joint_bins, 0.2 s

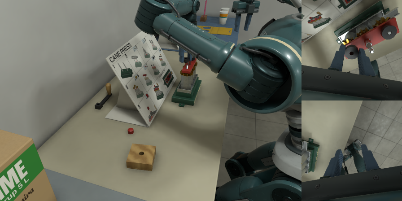R joints 107 73 -82 114 -75 110 -106, 370 -341 250, 1 0 -100, -51 -86 -1, 41. L joints 112 15 -102 93 111 -84 55, 428 6 188, -1 1 -100, -34 -94 0, 28. Torso joints 340. Base. Camera -116 742 570, 60 -58 -55, -71 -71 -2

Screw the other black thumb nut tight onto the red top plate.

128 128 128 128 128 128 128 94 128 128 128 128 128 128 128 39 128 128 128 128
